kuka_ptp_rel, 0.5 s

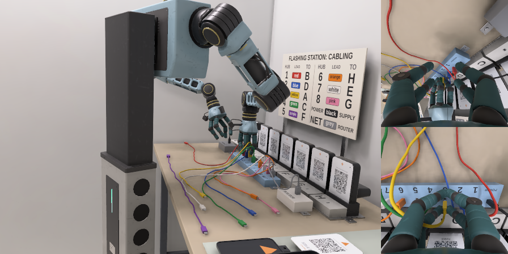R joints 43 13 -71 78 46 -87 -6, 427 -23 69, -4 -1 -100, 41 91 -3, 0, tips 19 -1 130, 19 8 132, -19 10 130, -19 -9 131. L joints 48 53 -79 101 82 -49 -135, 427 127 112, 5 -49 -87, 100 10 0, 38, tips 18 27 131, 19 -27 131, -19 -27 131, -19 27 131. Torso joints 841. Base. Camera -546 -959 407, 58 80 -18, 81 -58 3

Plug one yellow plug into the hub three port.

R: PTP_REL {A1 -0.26, A2 -0.45, A3 -0.20, A4 -1.27, A5 -0.27, A6 0.88, A7 -0.43}
R: GRIP(0.3)
L: PTP_REL {A1 0.01, A2 -0.05, A3 0.01, A4 -0.10, A5 0.06, A6 -0.02, A7 -0.07}
L: GRIP(38.4)
